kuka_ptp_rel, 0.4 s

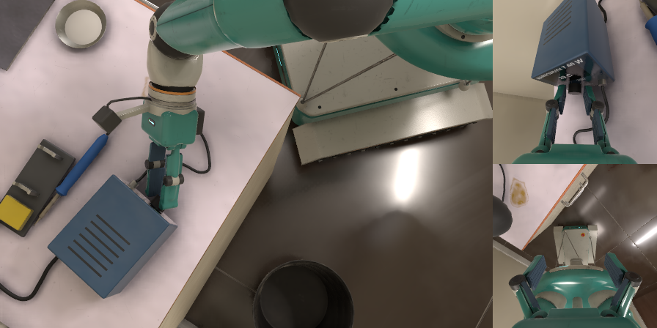R joints -35 29 98 -18 66 44, 423 -2 189, 0 0 -100, 0 -100 0, 96. L joints -4 52 104 80 -72 -81, 574 325 34, 35 78 -52, 45 -62 -64, 31. Torso joints 453. Camera 470 428 802, -3 -15 -99, -97 23 0

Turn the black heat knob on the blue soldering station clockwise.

R: PTP_REL {A1 -0.06, A2 -0.05, A3 0.06, A4 -0.01, A5 0.00, A6 0.06}
L: PTP_REL {A1 2.19, A2 -5.86, A3 6.12, A4 -5.00, A5 9.09, A6 11.28}
L: GRIP(30.6)
